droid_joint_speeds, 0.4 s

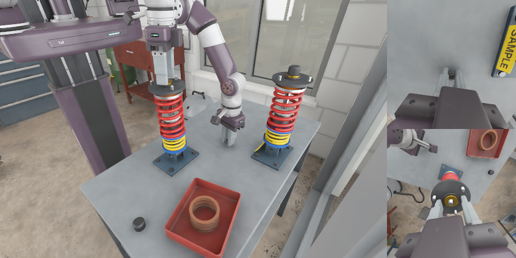R joints -31 28 42 65 0 49 0, 444 37 306, -5 -3 -100, 51 -86 0, 47. L joints 4 89 17 40 0 33 74, 541 222 21, 0 0 -100, 98 -20 0, 18. Torso joints 825. Base. Camera 838 -279 479, -57 59 -57, 74 67 -4

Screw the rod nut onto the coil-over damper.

[0.34, -0.10, -0.02, 0.06, -0.01, 0.04, 0.00, 0.50, -0.01, -0.70, 0.24, 0.52, 0.01, -0.06, 0.54, 1.00, -0.001, 0.000, 0.000, 0.000]
